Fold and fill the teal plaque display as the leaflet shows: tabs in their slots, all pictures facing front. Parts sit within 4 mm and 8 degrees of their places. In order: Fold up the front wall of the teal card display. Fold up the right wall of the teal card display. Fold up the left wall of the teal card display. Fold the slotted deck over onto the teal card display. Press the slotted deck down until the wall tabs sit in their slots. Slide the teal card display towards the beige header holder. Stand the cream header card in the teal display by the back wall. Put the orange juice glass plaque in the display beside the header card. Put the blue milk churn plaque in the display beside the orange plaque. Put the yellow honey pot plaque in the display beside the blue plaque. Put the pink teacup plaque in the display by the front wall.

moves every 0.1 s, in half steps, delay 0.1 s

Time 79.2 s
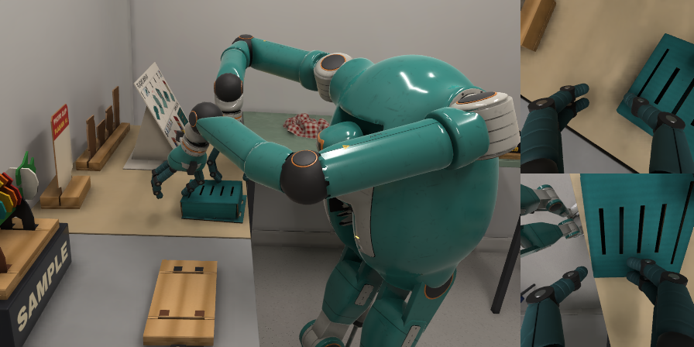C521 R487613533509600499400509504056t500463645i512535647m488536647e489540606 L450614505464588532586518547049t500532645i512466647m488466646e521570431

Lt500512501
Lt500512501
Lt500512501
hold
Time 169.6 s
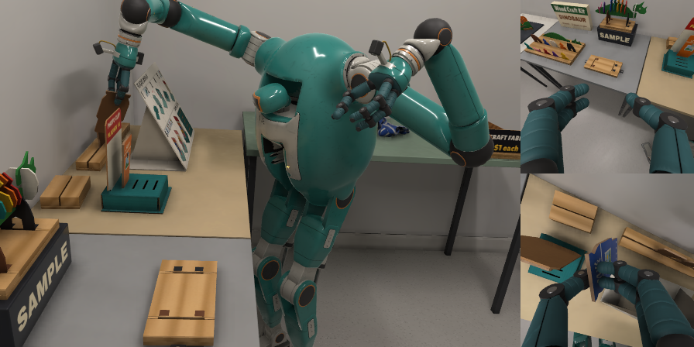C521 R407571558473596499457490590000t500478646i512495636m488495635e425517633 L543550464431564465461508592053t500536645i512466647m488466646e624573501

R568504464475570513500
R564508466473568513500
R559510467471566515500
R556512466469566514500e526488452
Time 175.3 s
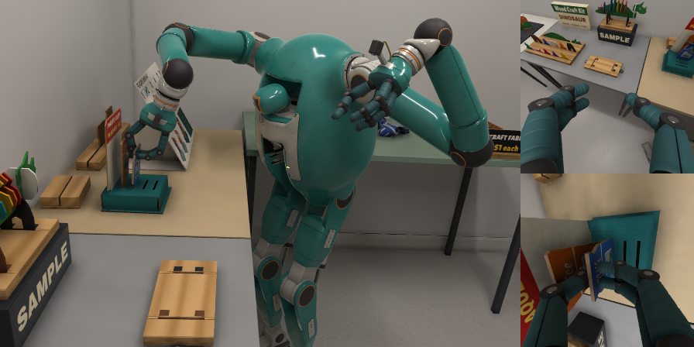C521 R430601526462592500592538503001t500478646i512496636m488496636e439535599 L543550464431564465461508592053t500536645i512466647m488466646e624573501

Rt500499500i500509504m500509504
Rt500502500i500509504m500509504
Rt500504500i500509504m500509504
Ri500509503m500509503
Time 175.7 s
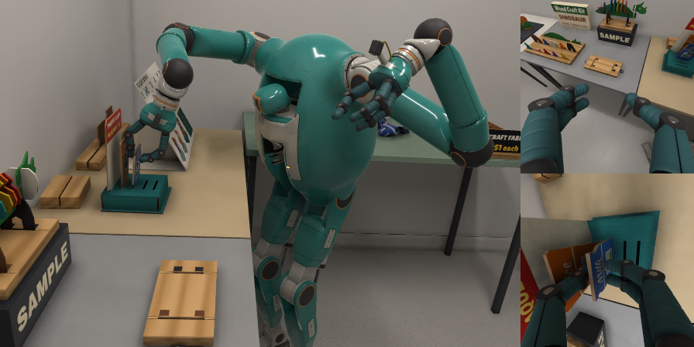C521 R430601526462592500592538503015t500474646i512507642m488507642e439534599 L543550464431564465461508592053t500536645i512466647m488466646e624573501

Ri500509503m500509503
Ri500508502m500508502
hold
Rm500503501
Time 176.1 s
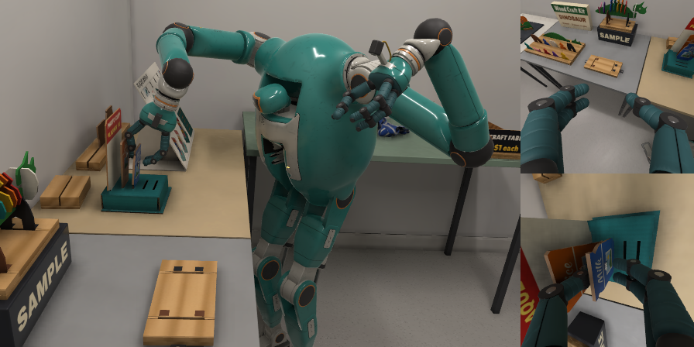C521 R430601526462592500592538503023t500477646i512517646m488517646e439534599 L543550464431564465461508592053t500536645i512466647m488466646e624573501

hold
hold
R502490500
R502474500
R502454500
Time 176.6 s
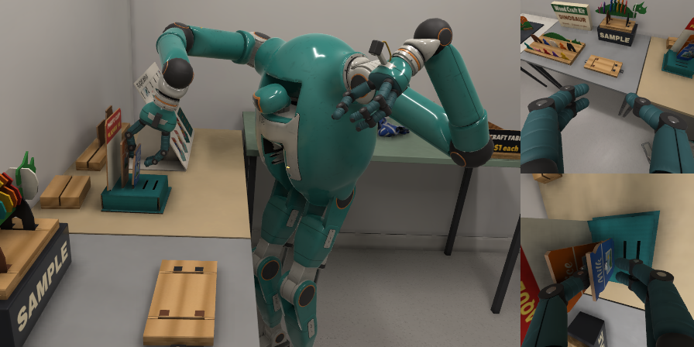C521 R430600526462592500592538503025t500477646i512519646m488520647e439534599 L543550464431564465461508592053t500536645i512466647m488466646e624573501

R502440500500498500500
R503428505502494500500
R502422511506486499500
R485420526515468499500
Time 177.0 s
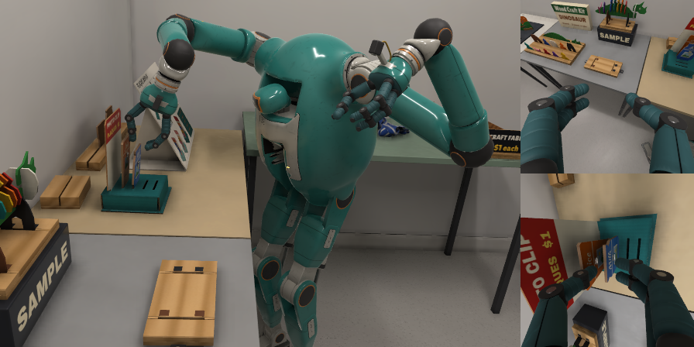C521 R430587526461592499592539506025t500477646i512519646m488520647e439527600 L543550464431564465461508592053t500536645i512466647m488466646e624573501

R464422540521450498500
R445432552525438499500
R433448560527434499500
R428466565529434499500
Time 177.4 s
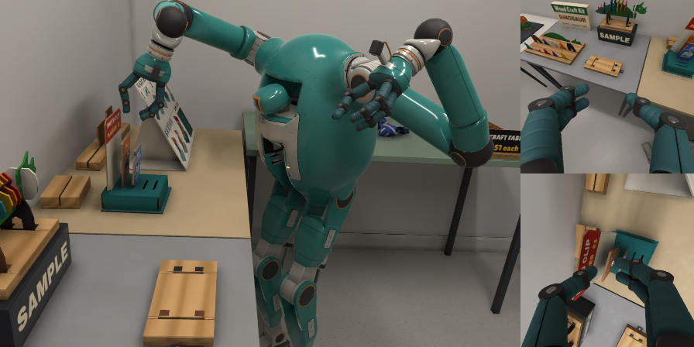C521 R424571534462593499584535541025t500477646i512519646m488520647e435519609 L543550464431564466461508592053t500536645i512466647m488466646e624574501

R427480571529434499500
R428492576527432499500
R429500580527432499500
R431508584526432501500e474502582
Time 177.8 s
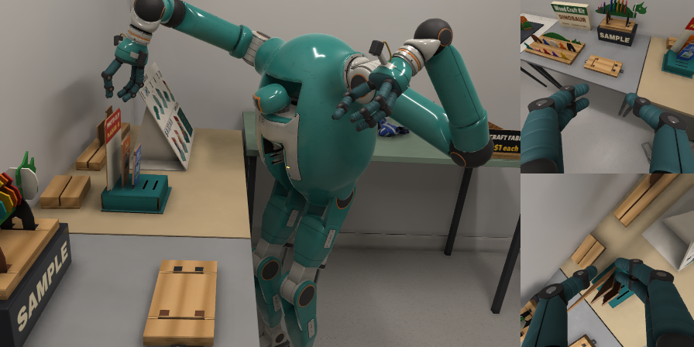C521 R408566549463593499553522582025t500477646i512519646m488520647e428516625 L543550464431564466461508592053t500536645i512466647m488466646e624574501

R434514587526432501500e480502584
R440518590527432499500
R447524594529432499500
R453524597528432501500
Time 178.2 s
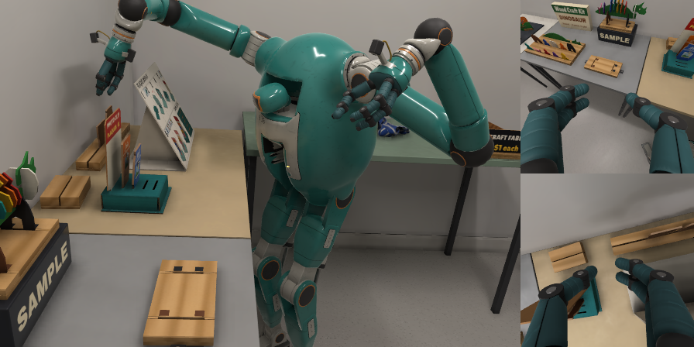C521 R394568568464593498505504600025t500477646i512519646m488520647e423517643 L543550464431564465461508592053t500536645i512466647m488466646e624573501

R458524598526432501500
R466526599527432499500
R474526601527432499500
R482526602527432499500
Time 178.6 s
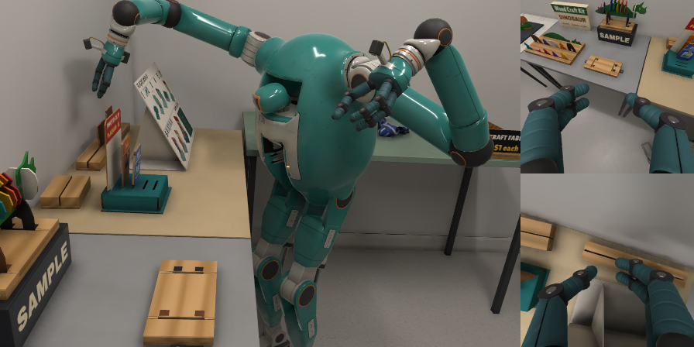C521 R384574589464593498455484588025t500477646i512519646m488520647e422520663 L543550464431564466461508592053t500536645i512466647m488466646e624573501

R488528604527432499500
R492528604525432499500
R496528605525432499500
R500530606524432501500
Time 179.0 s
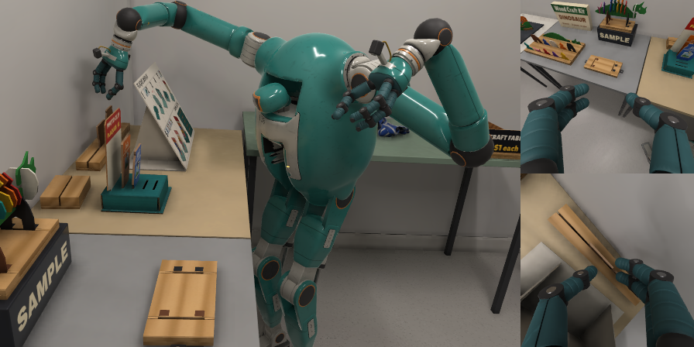C521 R381580612465594498419471551025t500477646i512519646m488520647e427522683 L543550464431564466461508592053t500536645i512466647m488466646e624573501

R500534602524436501500
R500534584520448500500
R501532559515462499500
R501520529508480500500
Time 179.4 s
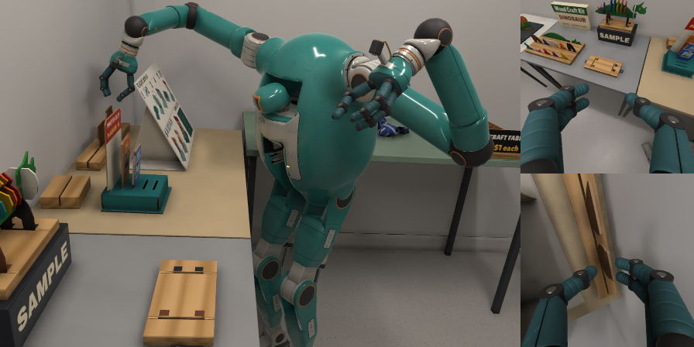C521 R381587633466594498406466504025t500477646i512519646m488520647e436523700 L543550464431564465461508592053t500536645i512466647m488466646e624573501

hold
R500500500
R500500500500500500500
hold
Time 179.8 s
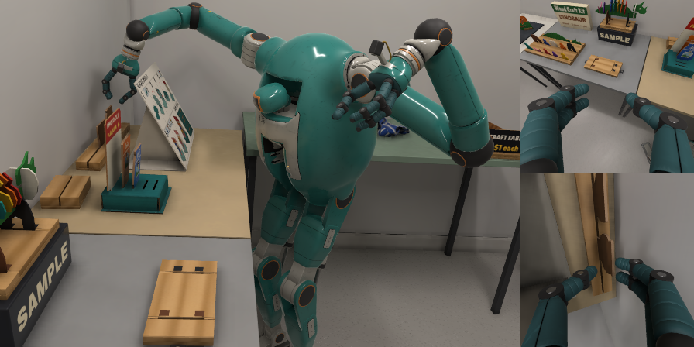C521 R381589637466594498406466495025t500477646i512519646m488520647e438523702 L543550464431564465461508592053t500536645i512466647m488466646e624573501

hold
R486504499501500486500
R472510499501500472500
R466514497502500468500e465504452
R468514498502500468500
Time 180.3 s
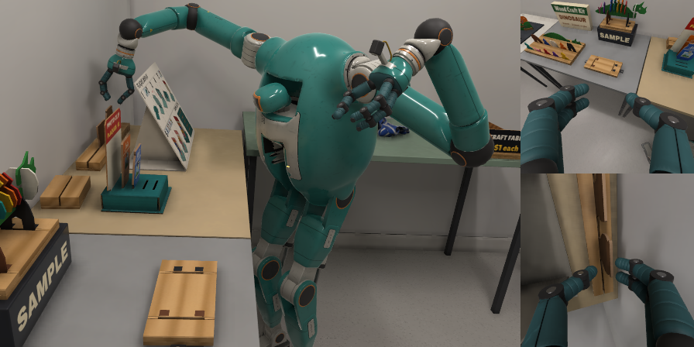C521 R379590637476597498403476494025t500477646i512519646m488520647e435524699 L543550464431564465461508592053t500536645i512466647m488466646e624573501

R472512497501500472500
R478516500501500476500
R486520499501500486500
R494526501
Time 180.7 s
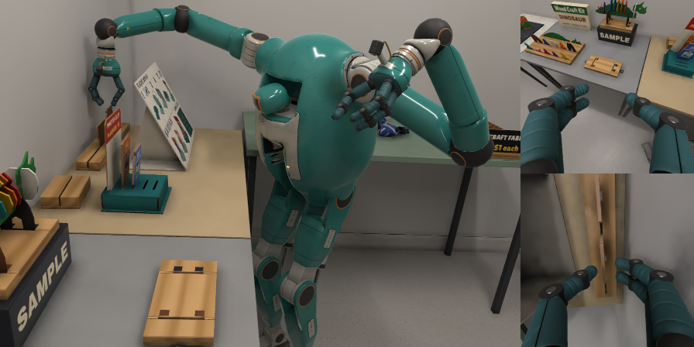C521 R373594636498600500400498494025t500477646i512519646m488520647e428526688 L543550464431564465461508592053t500536645i512466647m488466646e624573501

R498528502
R498528500500500500500
R498528500
R498528500
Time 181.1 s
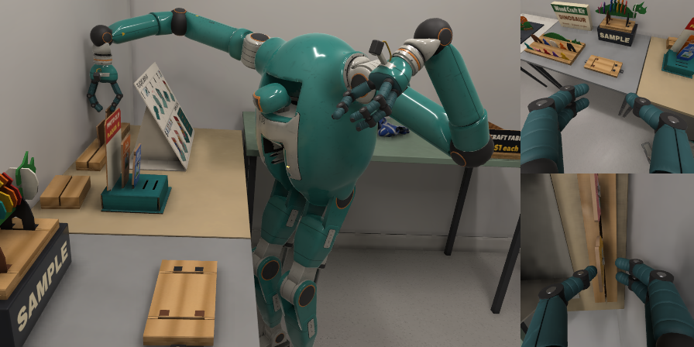C521 R372600636500600500400500494025t500477646i512519646m488520647e427528686 L543550464431564465461508592053t500536645i512466647m488466646e624573501

R498516500
hold
hold
hold
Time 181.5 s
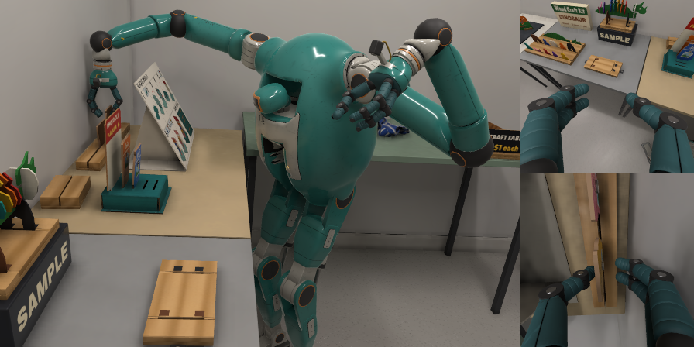C521 R372603636500600500400500494025t500477646i512519646m488520647e426530686 L543550464431564465461508592053t500536645i512466647m488466646e624573501

hold
Rt500504500i500491498m500492498
Ri500491497m500491497
Ri500491497m500491497
Rt500502499i500491496m500491496
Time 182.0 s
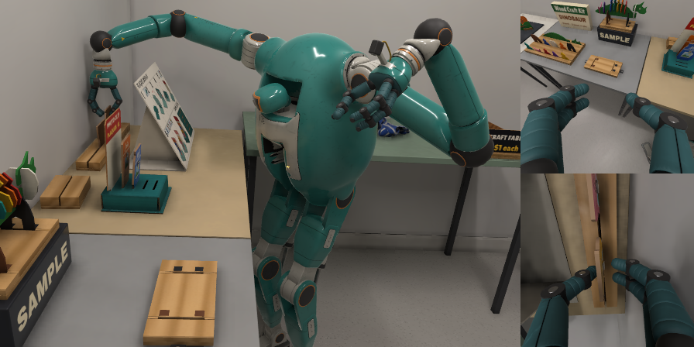C521 R372603636500600500400500494016t500480646i512512644m488513645e426530686 L543550464431564465461508592053t500536645i512466647m488466646e624573501

R500500500t500503498i500491496m500491496
Rt500504498i500491496m500491496
Rt500504498i500492496m500492496
Rt500504499i500492496m500492496
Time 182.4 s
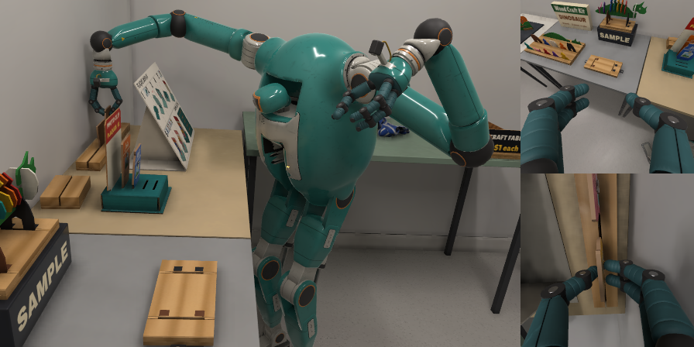C521 R372603636500600500400500494005t500481645i512503640m488503640e426530686 L543550464431564465461508592053t500536645i512466647m488466646e624573501

Ri500492495m500492495
Rt500503500i500492495m500492495
Rt500503500i500492495m500492495
Rt500504500i500492495m500492495
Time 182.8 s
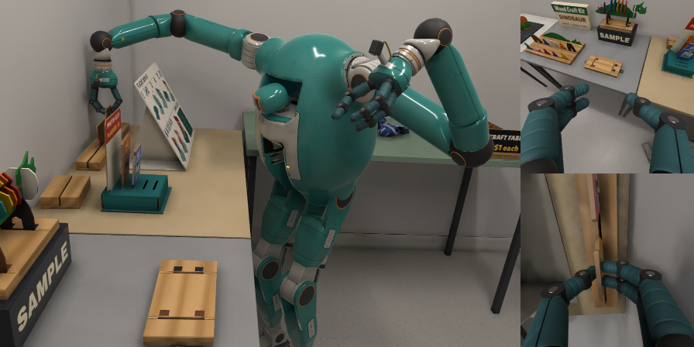C521 R372603636500600500400500494001t500480646i512498638m488498638e426530686 L543550464431564465461508592053t500536645i512466647m488466646e624573501

Rt500506499i500492495m500492495
R498500500t500509498i500492495m500492495
R498496500t500511497i500492495m500492495
R498484500
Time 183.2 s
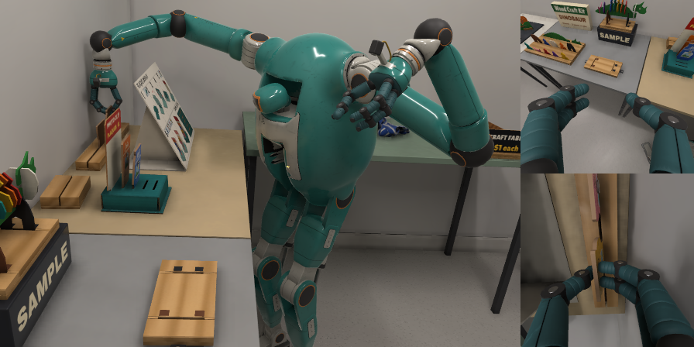C521 R372603636500600500400500494000t500478647i512495636m488496636e426530686 L543550464431564465461508592053t500536645i512466647m488466646e624573501

R496468499
R499448496500502502500
R504430489500508502500t500504498i500497498m500497498
R511424465499522504500t500505497i500496497m500496497
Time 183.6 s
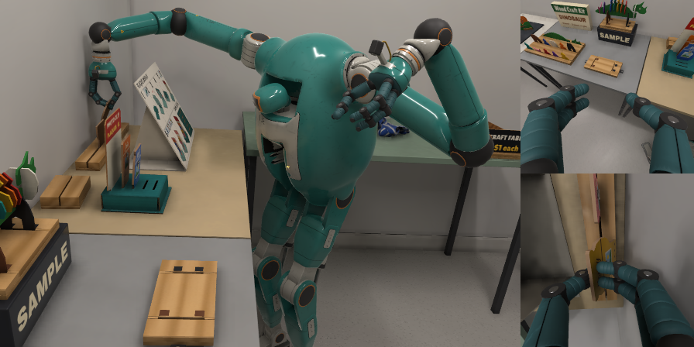C521 R371594636499600499400499495000t500479647i512494636m488494636e427528686 L543550464431564465461508592053t500536645i512466647m488466646e624573501

R516428438498538508500t500506497
R517432422498548510500t500508496
R517434416496552511500t500511496i500497498e492470458
R520442410496556511500t500513496
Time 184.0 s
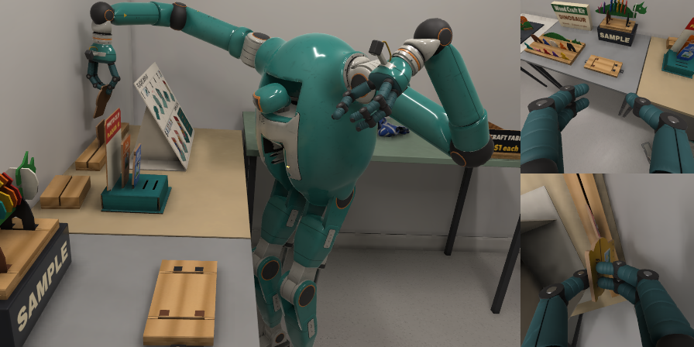C521 R374579622493600499403494525000t500478646i512494635m488494635e426523682 L543550464431564465461508592053t500536645i512466647m488466646e624573501

R520448408493558513500
R523452405491558513500
R525458403489558512500
R527466401487560512500
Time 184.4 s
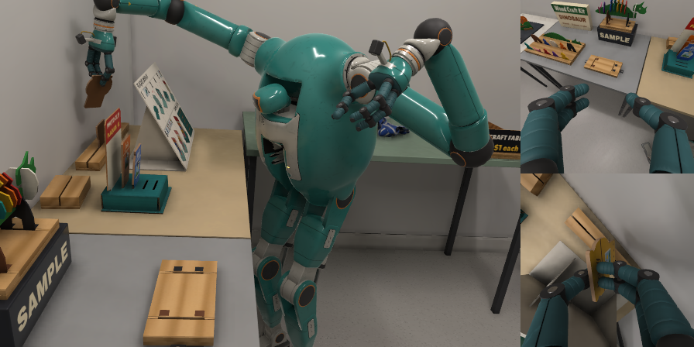C521 R379568602484599499423488563000t500479646i512495635m488495635e424517670 L543550464431564465461508592053t500536645i512466647m488466646e624573501

R531474402487560514500
R540482402485560513500e506476430
R546490403483562513500
R555498407481562515500
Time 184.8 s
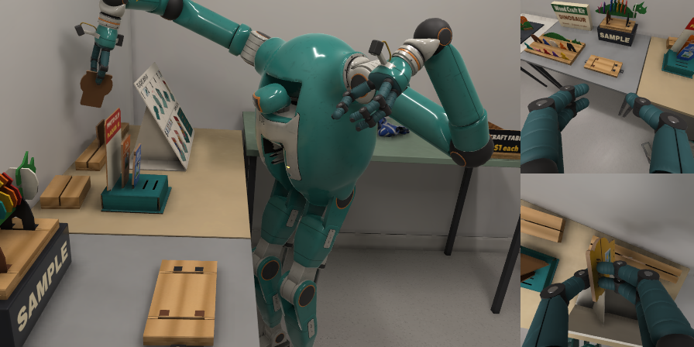C521 R386562581473596499460490591000t500479646i512495635m488495635e424513654 L543550464431564465461508592053t500536645i512466647m488466646e624573501

R562510412479560514500
R570514422477558514500
R579520432475558511500
R589526442475556511500
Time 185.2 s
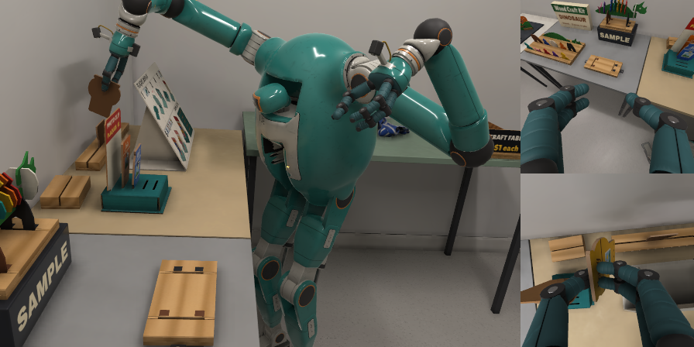C521 R401565563463593499504503600000t500479646i512495635m488495635e426511640 L543550464432564465461508592053t500536645i512466647m488466646e624573501

R594528449475554511500e521488443
R594532455473554511500
R594536459471554511500
R592538459469554512500
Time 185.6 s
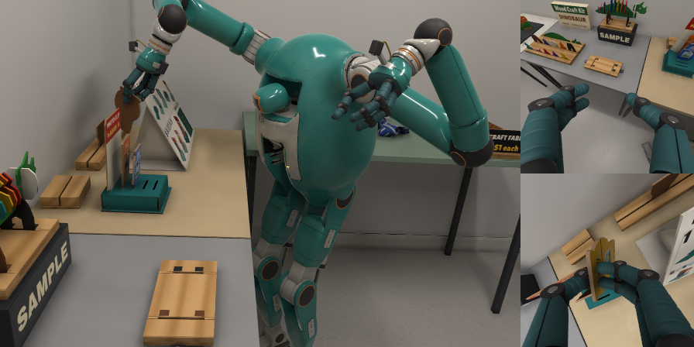C521 R421571552454589498541523588000t500479646i512495635m488495635e430509627 L543550464431564465461508592053t500536645i512466647m488466646e624573501

R590542456467556512500
R581546451463558513500
R568550446461560513500
R553552439459558512500
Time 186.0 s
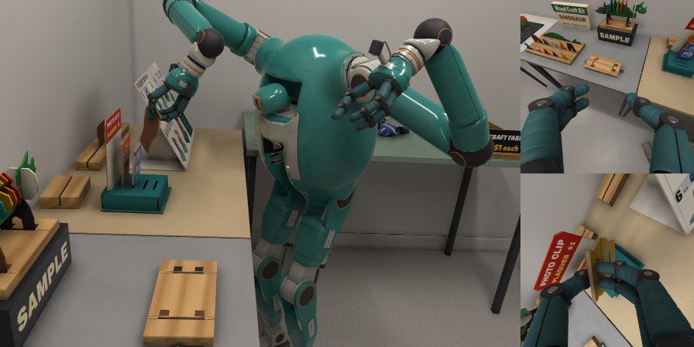C521 R439580542444583497569548555000t500479646i512495635m488495635e438511610 L543550464432564465461508592053t500536645i512466647m488466646e624573501

R538552432459554512500
R521548437463546511500
R504542450472536509500
R493530472483520505500
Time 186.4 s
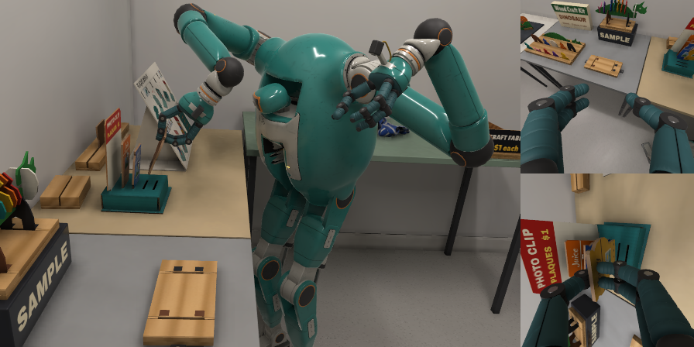C521 R445591528437577498577563511000t500479646i512495635m488495635e449521594 L543550464432564465461508592053t500536645i512466647m488466646e624573501

R489516492
R492506500
hold
hold
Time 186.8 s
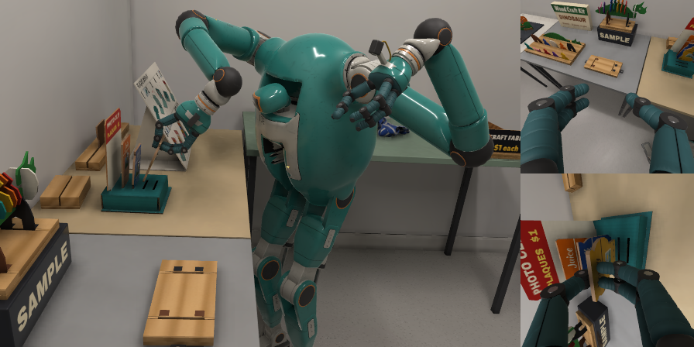C521 R444595526436576498576565504000t500479646i512495635m488495635e450525591 L543550464431564465461508592053t500536645i512466647m488466646e624573501

R500500500500500502500
hold
hold
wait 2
R498508500
